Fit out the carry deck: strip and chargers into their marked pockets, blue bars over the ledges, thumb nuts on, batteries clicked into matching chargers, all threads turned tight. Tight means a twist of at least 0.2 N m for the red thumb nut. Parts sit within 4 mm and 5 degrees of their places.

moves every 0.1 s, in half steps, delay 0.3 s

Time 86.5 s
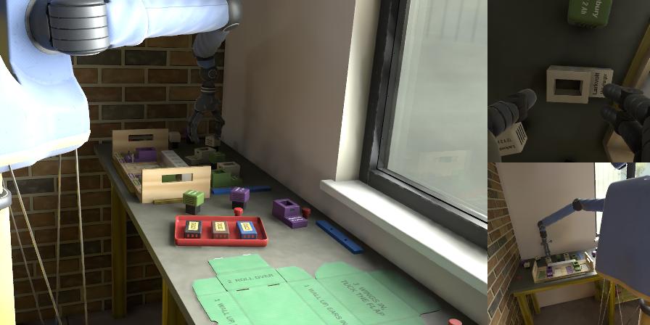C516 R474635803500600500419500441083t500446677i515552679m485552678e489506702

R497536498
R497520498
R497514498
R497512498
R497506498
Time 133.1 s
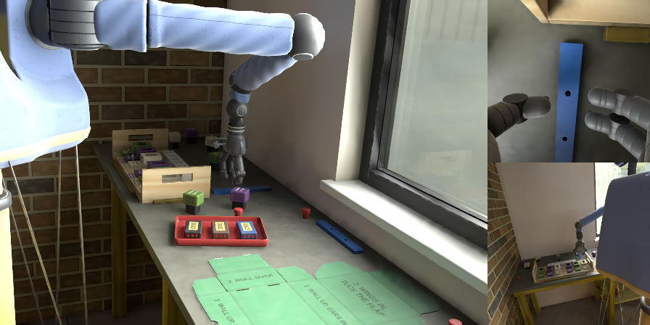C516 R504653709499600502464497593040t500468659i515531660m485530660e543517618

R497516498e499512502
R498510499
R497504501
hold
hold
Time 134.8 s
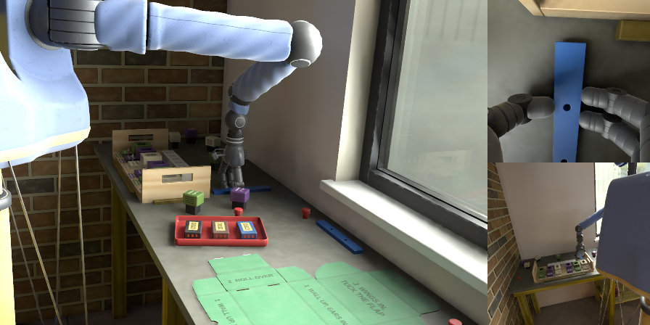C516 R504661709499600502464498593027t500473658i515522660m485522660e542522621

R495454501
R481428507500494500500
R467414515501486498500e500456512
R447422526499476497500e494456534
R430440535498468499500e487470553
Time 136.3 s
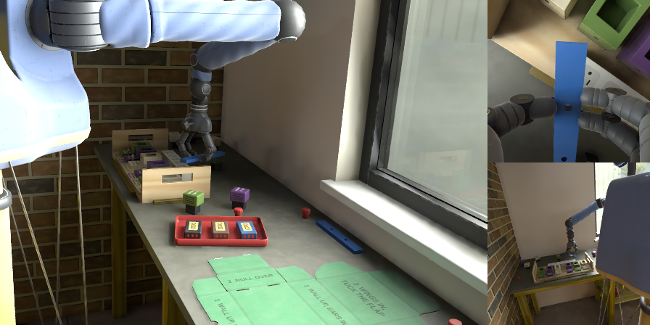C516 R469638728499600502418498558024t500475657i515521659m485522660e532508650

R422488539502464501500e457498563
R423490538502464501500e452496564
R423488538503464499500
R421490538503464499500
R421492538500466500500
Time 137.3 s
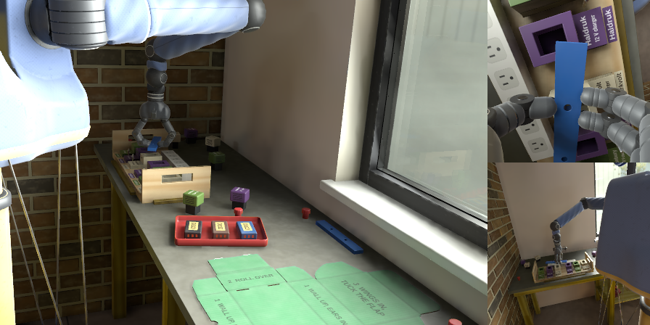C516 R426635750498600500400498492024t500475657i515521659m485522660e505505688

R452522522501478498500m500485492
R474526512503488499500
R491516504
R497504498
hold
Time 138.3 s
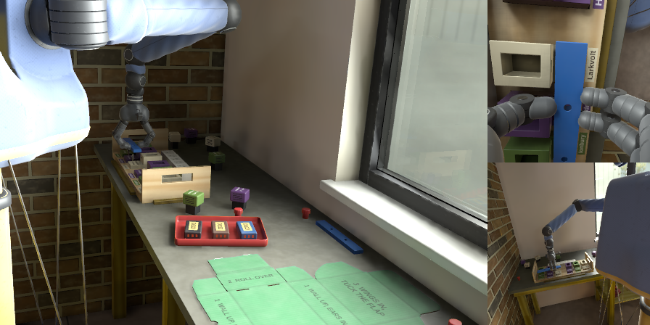C516 R407640760498600499408498462024t500475657i515521659m485522660e488508703

R494508499510500503500e516510489
R497512498e505510496
R498514499
R496514500
R497512501
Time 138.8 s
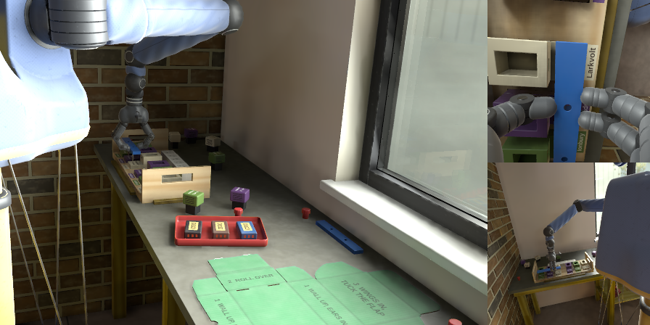C516 R407642760496600503408498461024t500475657i515521659m485522660e490509702

R497512501
R498512499i500487495
R498512499
R497512498
R497512498
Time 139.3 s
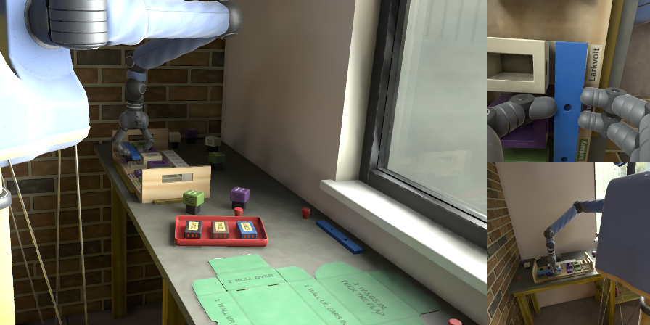C516 R407647760496600503408498462024t500475657i515521659m485522660e489512702

R498514499
R498514499
R498508499
hold
hold
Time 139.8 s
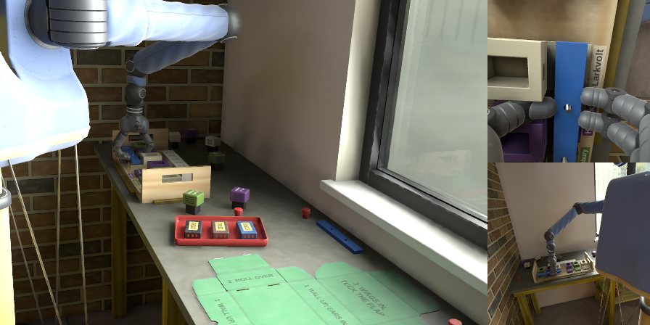C516 R407651760496600503408498461024t500475657i515522659m485522660e489515702

R498500499t500508496i500493498m500492496
Rt500501500i500499500m500499500
Rt500498500i500501500m500501500
Rt500497500i500503500m500503500
Rt500497499i500504500m500504499
Rt500495501i500506501m500506500
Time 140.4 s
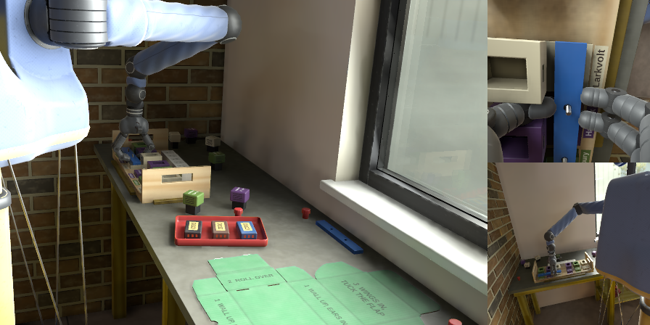C516 R407652760496600503408498461025t500475657i515522659m485522660e489516702

Ri500507501
Rt500496502i500507502
Rt500497501i500507502
hold
R496494500i500502501
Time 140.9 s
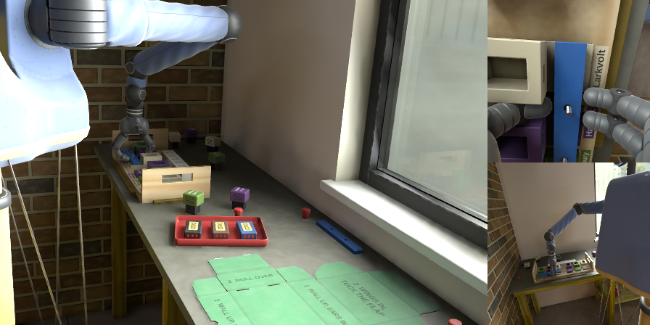C516 R407652760496600504408498461035t500470658i515526659m485528660e489516702

R496486500i500498500
R498480499
R498478499t500501500
R498484499
Rt500502500i500499500
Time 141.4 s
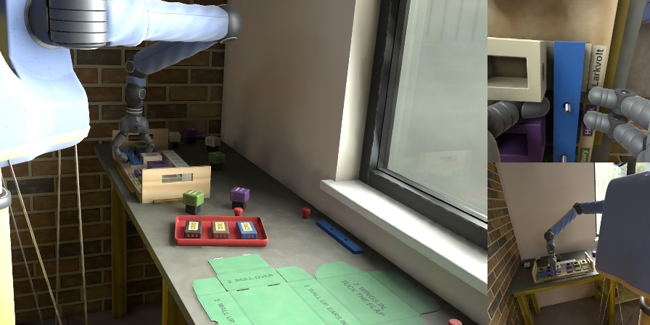C516 R407651760496600504408498461041t500467659i515531660m485529660e489516702

hold
hold
Rt500501500
hold
R497498498
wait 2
R498480499t500496500i500504500m500504500
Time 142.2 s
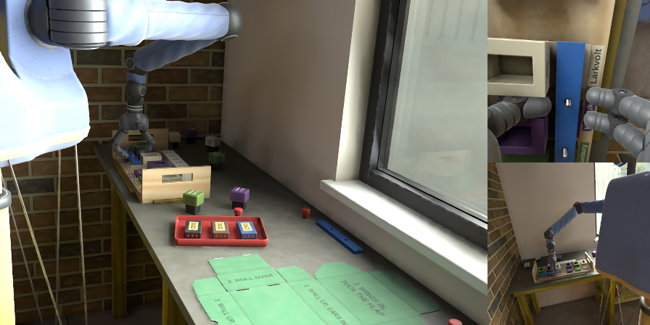C516 R407648760496600504408498461038t500469659i515529660m485529660e490514702

R505460496500502500500t500491508i500510508m500511509e510472492
R533454487500506500500t500488510m500511509e532462475
R565456478500508500500t500492507i500508507
R582460473498510499500
R590466470498512499500t500497500
R590466470500512500500t500497499
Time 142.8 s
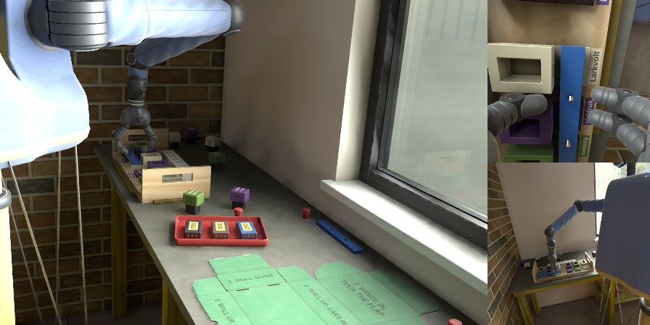C516 R410642759496600504407498463054t500461665i515537666m485538667e493508699

R589466469500512500500e559472433
R588464471498512499500t500501499
R586462475498512499500t500502500
R587462473498512499500t500502501
R588466471498512499500e547480430
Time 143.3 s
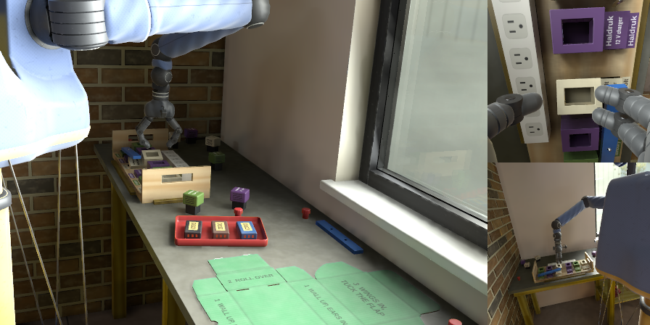C516 R435632751496600505404498473062t500456667i515540669m485541669e511500681

R584468474500512500500e540478433
R575468477500510500500
R554476481498508499500
R536482487
R518490494
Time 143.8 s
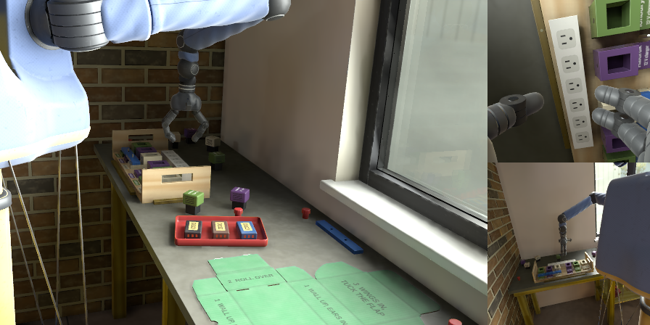C516 R460623743497600505401498485060t500458668i515540669m485541669e524494662

hold
hold
R497498498500502500500
hold
hold
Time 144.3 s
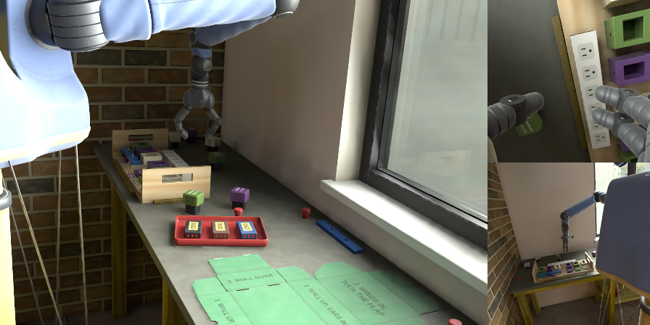C516 R469619740497600504401498488060t500458668i515540669m485541669e528492654

hold
B494495496
B483487487
B472478478
B464471472
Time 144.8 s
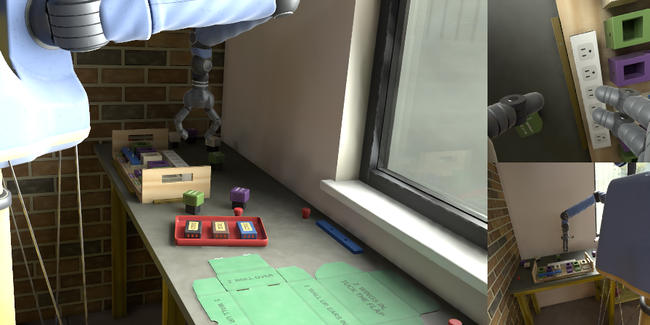C516 R469619740497600504401497489060t500458668i515540669m485541669e528492654

B458467467
B455465465
B456466466
B460470469
B468476474
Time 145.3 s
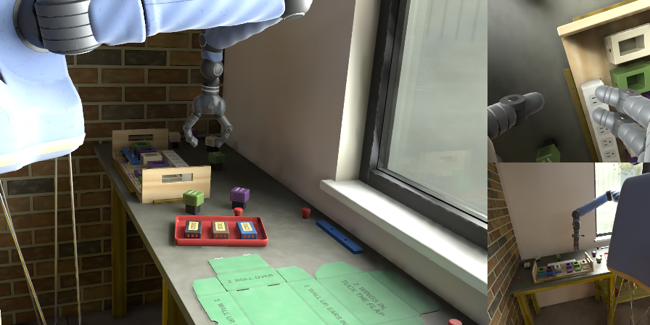C516 R482619708497600505400497498060t500458668i515540669m485541669e534491616

B479483483
B491492492
hold
hold
hold
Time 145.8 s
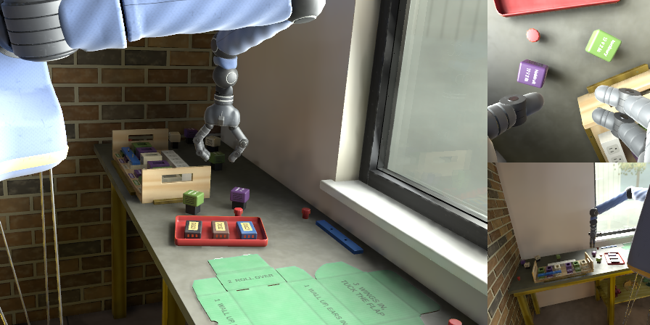C516 R494619669498600505400497508060t500458668i515540669m485541669e535492575

R496492491
hold
hold
hold
hold
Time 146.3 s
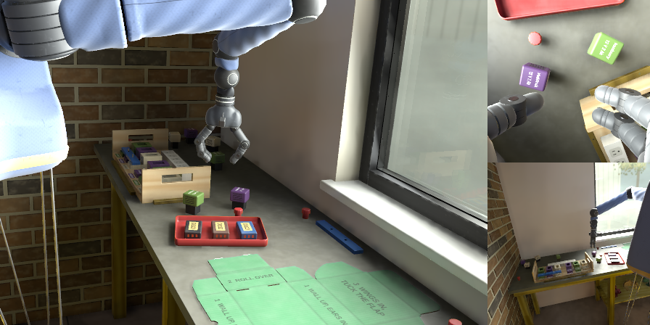C516 R494619669498600505400497509060t500458668i515540669m485541669e536492573

R515502490504504498500
R536506475508510498500
R560512459514516497500
R576516452518520497500e526528392
R584518450520522498500e522530382
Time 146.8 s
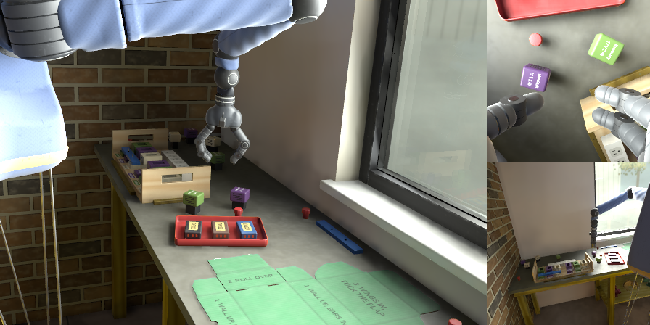C516 R495619669498600505400498509060t500458668i515540669m485541669e536492571

R584520450520522498500e517532375
R584520450521522496500
R587520450521522496500
R587520450522522499500
R588520448522522499500e493538381
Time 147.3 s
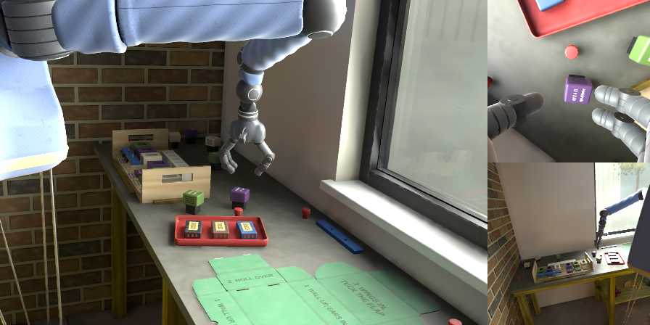C516 R517625656503598521404497528060t500458668i515540669m485541669e542499542

R586520447522520499500e487530387
R585518449522520502500
R587520450522522502500
R587520450522522502500
R585520449524520503500e475530414
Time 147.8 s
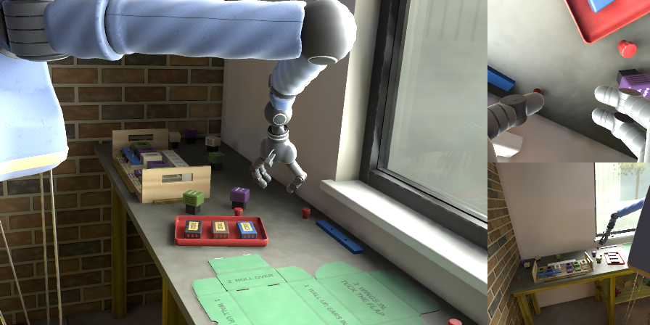C516 R542631642510592538412490546060t500458668i515540669m485541669e541509509

R587520450524520503500e476524424
R583518452524518503500e477522437
R576518455521516504500
R558512465517514503500
R537506478512510500500
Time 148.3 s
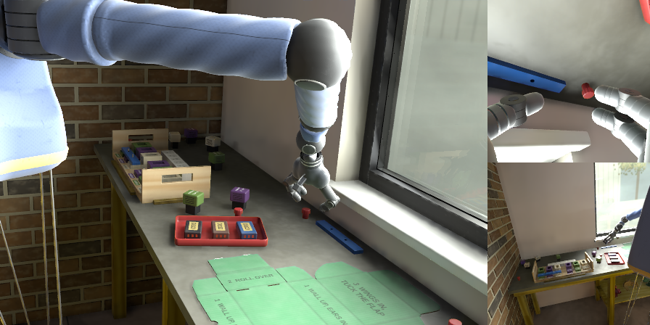C516 R567638628516583554423476559060t500458668i515540669m485541669e535517485

R518502490
hold
hold
hold
hold
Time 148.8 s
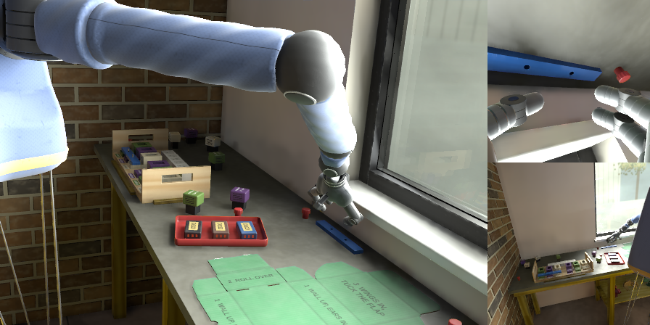C516 R582641620520576562430467563060t500458668i515540669m485541669e532521476

hold
hold
R497494498
hold
R497496501
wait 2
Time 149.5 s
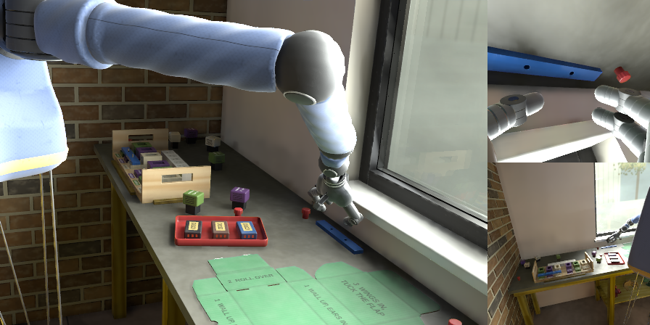C516 R582641620521576562430467563060t500458668i515540669m485541669e532521476

R502510513502500501500
R507526527
R513540541
R514546546
R510538537e519518558
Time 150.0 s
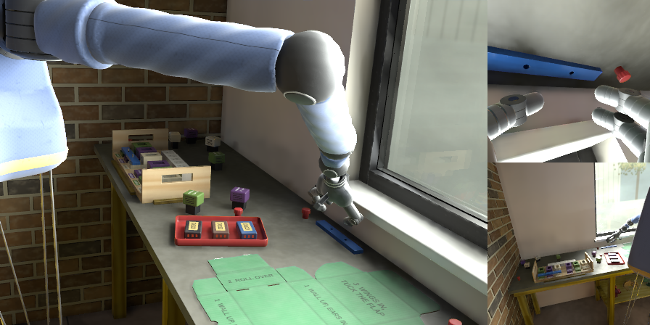C516 R582642621520575563430466563060t500458668i515540669m485541669e532521478

R505526522
R503516511
R498512503
R496504502
R496502502
